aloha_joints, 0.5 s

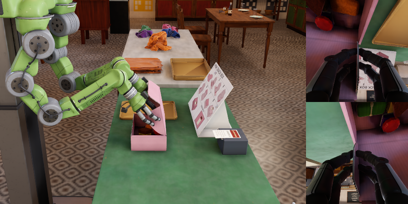R joints -22 -30 52 96 133 95 88, 525 -103 151, 66 -6 -75, 12 99 2, 0, tips 18 -10 147, 18 3 145, -18 8 146, -18 -6 146. L joints -20 -28 46 101 133 96 87, 524 114 149, 67 8 -74, -14 99 -2, 0, tips 18 8 146, 18 -5 146, -18 -6 147, -18 7 146. Torso joints 713. Base. Camera 513 -1434 797, 0 92 -39, 100 0 1
[-0.356, -0.482, 0.796, 1.758, 2.320, 1.680, 1.512, 0.00, 0.018, 0.008, 0.146, 0.018, -0.005, 0.146, -0.018, -0.006, 0.147, -0.018, 0.007, 0.146, -0.378, -0.528, 0.901, 1.675, 2.329, 1.656, 1.532, 0.00, 0.018, -0.010, 0.147, 0.018, 0.003, 0.145, -0.018, 0.008, 0.146, -0.018, -0.006, 0.146, 0.713, 0.000, 0.000, 0.000]

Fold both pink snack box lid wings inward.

[-0.459, -0.625, 0.500, 1.924, 2.248, 1.029, 2.056, 0.00, 0.018, -0.008, 0.138, 0.018, 0.013, 0.135, -0.018, 0.018, 0.134, -0.018, -0.013, 0.135, -0.476, -0.667, 0.596, 1.857, 2.249, 1.014, 2.068, 0.00, 0.018, 0.008, 0.138, 0.018, -0.015, 0.135, -0.018, -0.014, 0.135, -0.018, 0.012, 0.136, 0.713, 0.000, 0.000, 0.000]
